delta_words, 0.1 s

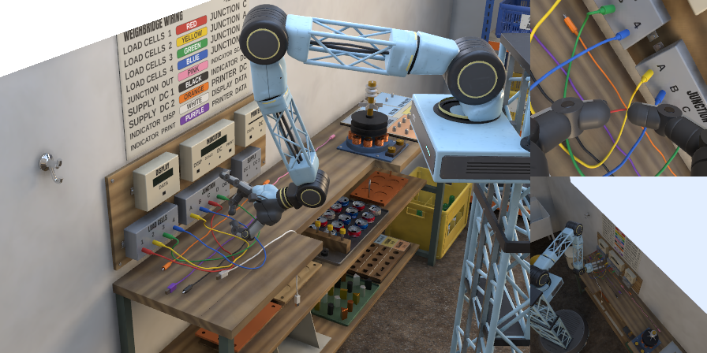R -89 1108 1920, -82 51 27, -14 -63 76, 15, tips 0 -20 158, 30 125 157, 0 18 160, -30 125 157. Base. Camera 2041, 0 45 89, 100 -1 0

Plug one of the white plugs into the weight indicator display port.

R right 6 near 30 tipnear 6 ccw 7 tipright 5 open 1t500499500i500500500m500501500 B500500500
